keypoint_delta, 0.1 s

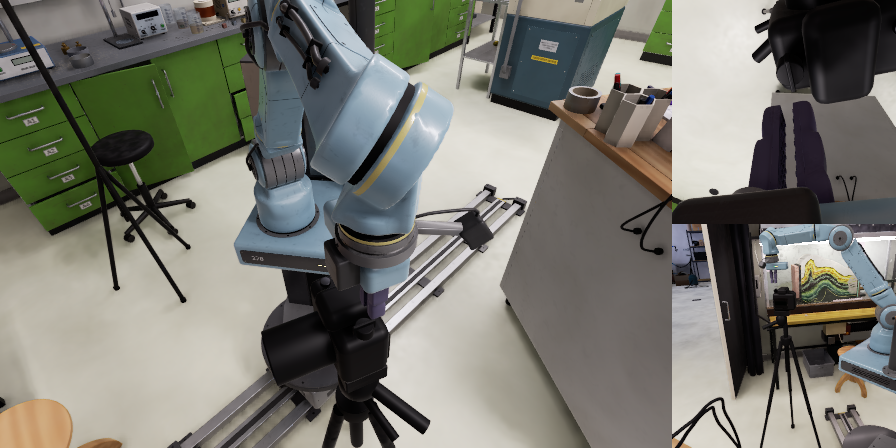R 20 324 234, -1 100 1, -38 -1 92, 7. Base. Camera 1565, -4 67 74, 100 6 0

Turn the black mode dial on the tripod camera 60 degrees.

R499504501503500494499500502 B500500500
